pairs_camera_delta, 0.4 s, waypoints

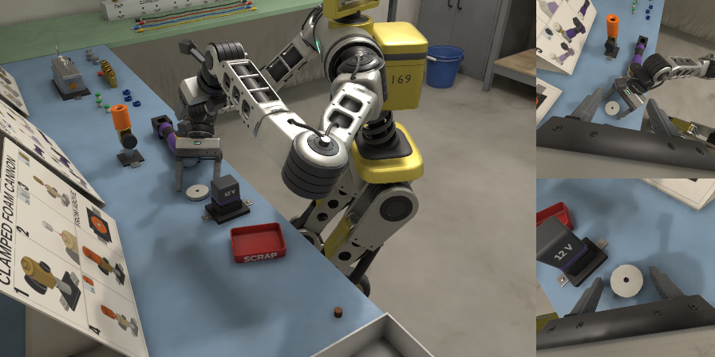R -176 21 1156, -3 99 -16, -100 -2 9, 80. L -158 -155 1034, -38 31 87, 80 -36 48, 76. Base. Camera 680, -4 -83 -56

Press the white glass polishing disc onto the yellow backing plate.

R: position x=+0 y=+9 z=+4 rotation rx=+0.0 ry=+0.4 rz=+0.3 | L: position x=+0 y=+0 z=+0 | base forward=+0 left=+0 turn_left=+0.0
